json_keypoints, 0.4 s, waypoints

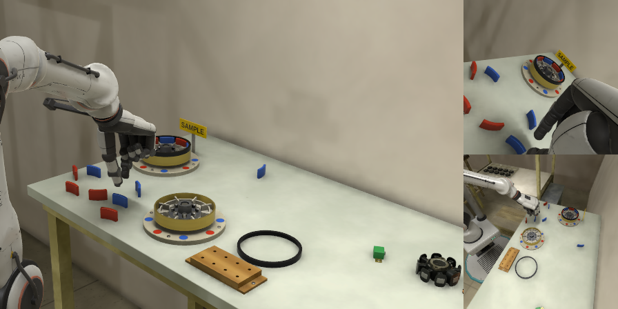R 383 413 941, 4 3 -100, 70 71 5, 4, tips 21 48 177, 22 85 178, 8 62 106, -14 57 94, -30 56 84. Base. Camera 12 -907 1544, 41 83 -37, 90 -43 4
{"arm": {"points": [378.6, 409.3, 1061.3, 374.7, 404.5, 940.8, 391.7, 421.6, 942.0], "thumb": [21.0, 47.9, 177.0], "index": [22.3, 85.2, 178.0], "middle": [8.4, 61.6, 105.8], "ring": [-14.3, 57.0, 93.6], "little": [-30.2, 55.7, 84.5]}, "base": [0.0, 0.0, 0.000]}

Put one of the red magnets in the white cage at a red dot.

{"arm": {"points": [299.5, 516.0, 1042.9, 296.1, 514.6, 922.3, 317.6, 524.7, 924.0], "index": [22.2, 85.2, 177.3], "middle": [9.1, 61.9, 105.2], "ring": [-14.1, 57.0, 93.5], "little": [-30.3, 55.8, 84.5]}, "base": [0.1, 0.0, 0.000]}
